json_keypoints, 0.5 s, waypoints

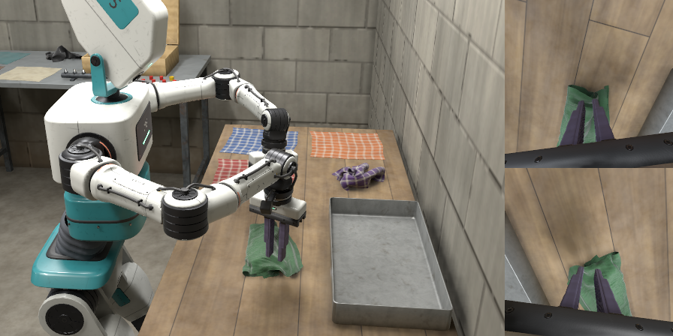R 480 -160 70, -1 13 -99, -88 48 7, 23. L 472 61 74, -4 -13 -99, 95 31 -7, 16. Base. Camera 432 -1441 876, -1 91 -41, 100 1 0
{"right": {"points": [481.2, -175.7, 188.9, 498.3, -170.2, 68.4, 461.1, -149.9, 71.5]}, "left": {"points": [476.3, 76.0, 193.4, 489.2, 66.4, 73.1, 455.0, 55.4, 75.8]}, "base": [0.0, 0.0, 0.000]}

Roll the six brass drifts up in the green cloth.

{"right": {"points": [481.5, -161.8, 180.6, 502.0, -163.2, 60.5, 459.7, -159.2, 60.8]}, "left": {"points": [475.7, 63.4, 185.0, 492.4, 62.0, 64.8, 456.6, 65.4, 65.2]}, "base": [-0.1, 0.0, 0.000]}
